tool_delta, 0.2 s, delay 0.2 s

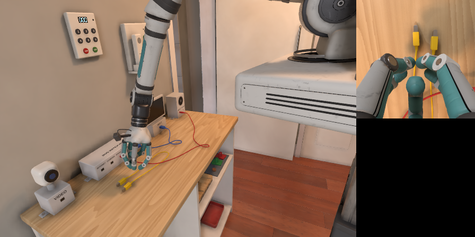R -201 443 624, -20 93 -30, -7 29 96, 23, tips 0 -14 147, 14 -4 146, 13 18 146, 13 -17 94, -21 -7 147. Base. Camera 512, -3 39 92, 100 9 0

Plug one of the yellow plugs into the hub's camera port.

R509495519504493501501t500500500i500500500m500500500r500500500l499501500 B500500500
